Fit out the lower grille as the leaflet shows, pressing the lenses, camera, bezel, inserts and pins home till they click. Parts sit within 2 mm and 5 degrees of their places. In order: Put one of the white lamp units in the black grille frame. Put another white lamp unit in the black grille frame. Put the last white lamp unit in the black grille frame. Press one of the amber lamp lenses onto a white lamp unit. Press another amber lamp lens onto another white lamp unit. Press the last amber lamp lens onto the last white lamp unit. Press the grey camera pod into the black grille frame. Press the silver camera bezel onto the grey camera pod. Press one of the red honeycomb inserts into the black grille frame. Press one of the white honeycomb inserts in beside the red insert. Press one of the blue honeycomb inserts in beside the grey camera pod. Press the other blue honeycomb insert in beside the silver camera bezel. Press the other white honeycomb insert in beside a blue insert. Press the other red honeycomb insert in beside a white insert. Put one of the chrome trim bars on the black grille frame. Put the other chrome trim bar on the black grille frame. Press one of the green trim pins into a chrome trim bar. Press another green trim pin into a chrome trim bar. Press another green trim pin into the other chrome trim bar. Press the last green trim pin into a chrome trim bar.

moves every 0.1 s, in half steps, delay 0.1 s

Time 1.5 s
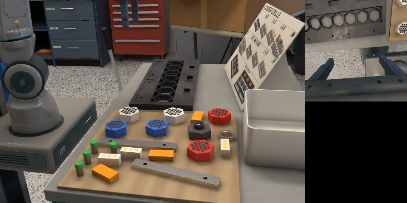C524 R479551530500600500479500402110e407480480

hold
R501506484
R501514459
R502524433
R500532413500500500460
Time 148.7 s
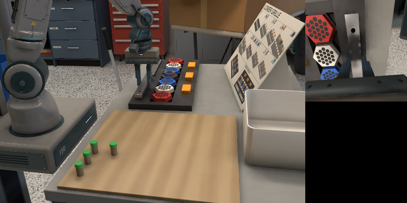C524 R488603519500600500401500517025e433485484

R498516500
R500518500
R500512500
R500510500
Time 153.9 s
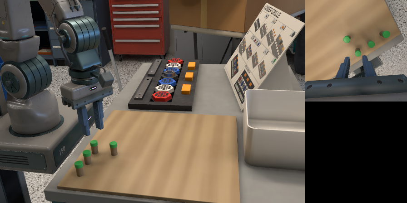C524 R460596423500600501432500427030e411480469

hold
hold
hold
R500512500
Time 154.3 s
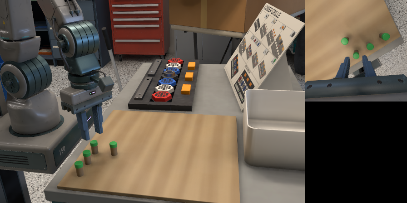C524 R460597423500600500433500426030e412481469

R500524498
R500528498
R500522500
R500514500
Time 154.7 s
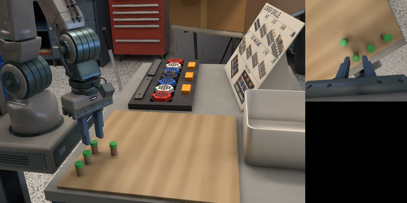C524 R460601422500600500433500426030e415481467

R502506500
R500502500
hold
R500500500500500500470
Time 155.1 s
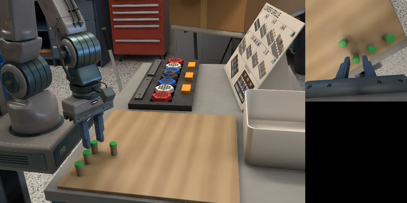C524 R460603422500600500433500426030e417481466

hold
hold
hold
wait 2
R500476500
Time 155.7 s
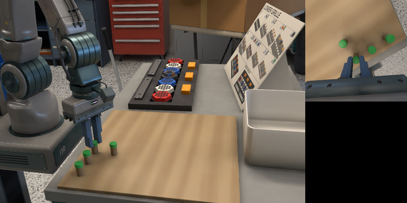C524 R460603422500600500433500426016e417481466

R501452504
R506440523
R515444548
R536462573
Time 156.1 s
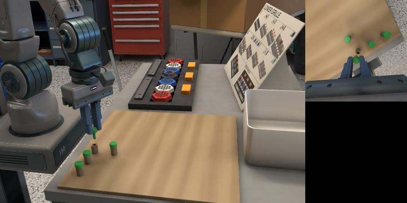C524 R461594426500600500433500426016e410480470

R553480588
R560494597
R555500602502500500500
R544502608
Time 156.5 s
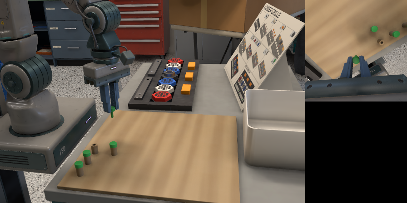C524 R471590444500600499433499426016e405480474

R536500609
R527500613502500500500
R519500615
R507500615
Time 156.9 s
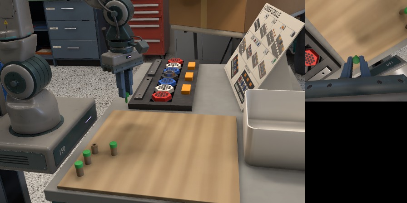C524 R477590468500600499433499426016e406480476

R501500616
R500500614
R504502613
R514502613
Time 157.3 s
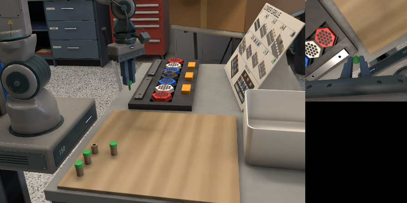C524 R478590492500600499433500426016e407480478

R525500613
R529500613
R528500611
R528500611
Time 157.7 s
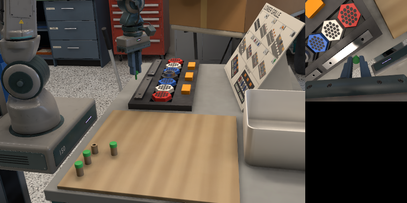C524 R482590516500600499433500426016e417481480

R530502610
R529502613
R529502613
R528500611
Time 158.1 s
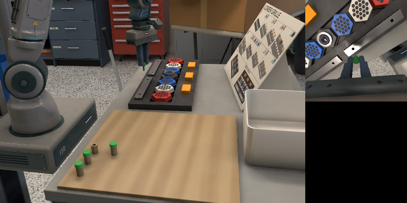C524 R488590540500600500433500426016e432485486

R528500611
R528500611
R528502611
R528502611
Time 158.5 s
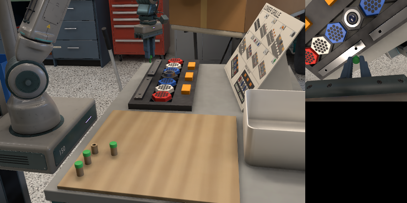C524 R494590563500600500433500426016e445492498

R526502611
R525508607
R524516597
R518528566
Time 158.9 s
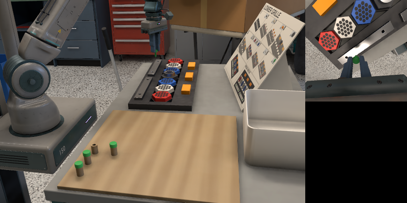C524 R499591586499600500433500426016e455503513

R508532533
R504522509
hold
hold
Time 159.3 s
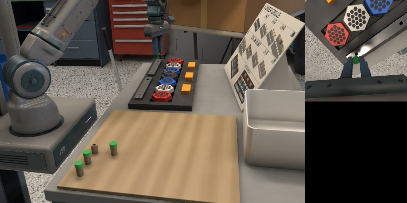C524 R501596593500600500433500426016e458511521

hold
hold
R500504500
R500510500
R500516498
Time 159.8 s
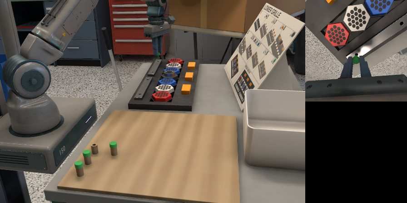C524 R501597593500600501433500426016e459511521

R500520498
R500522500e512510500
R498522500
R500524500500500502500
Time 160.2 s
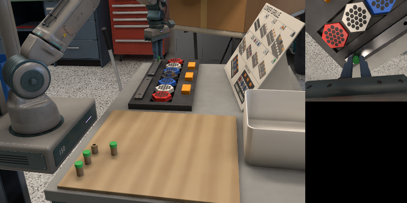C524 R501600593500600500433500426016e460512521

R500528500
R500528500
R500536500
R500528500
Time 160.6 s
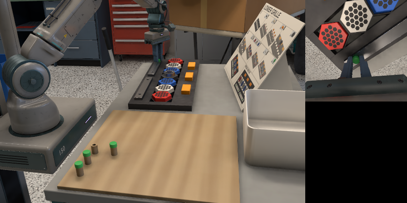C524 R501603593499600501433500426016e461514521

R500524500
R500512500
R500500500
R500498500
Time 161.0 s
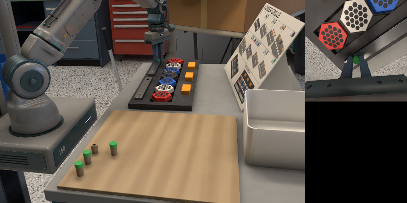C524 R501603593499600501433500426016e461514521

R500496500
hold
hold
R500496500500500500511
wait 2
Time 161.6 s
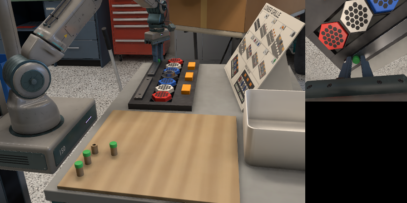C524 R501603593499600501433500426027e461513521

hold
R499490492
R496470478
R491460451
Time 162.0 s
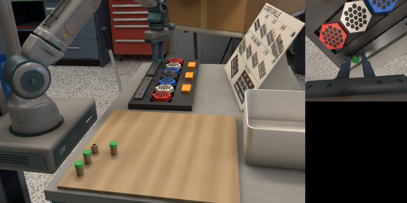C524 R501602592499600500433500426027e461513521

R487468417
R483482393500500500503
R479490386
R479496386
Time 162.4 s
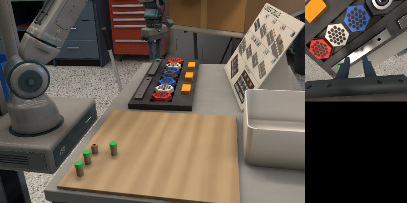C524 R498596574499600501433500426030e455502509

R481498386
R481496385
R479496386
R479496386
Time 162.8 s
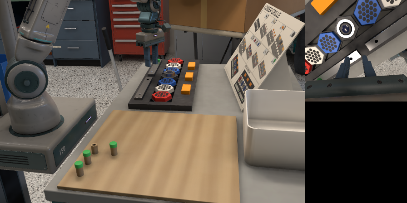C524 R494595550500600501433500426030e446492495

R479496386
R479496386
R480498388
R480498388
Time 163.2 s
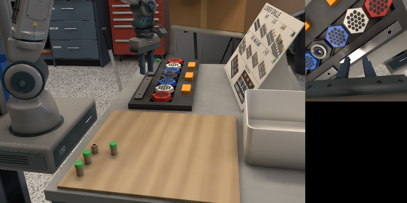C524 R490595526500600501433500426030e434485485

R482496387
R481496385
R479498386
R479498386
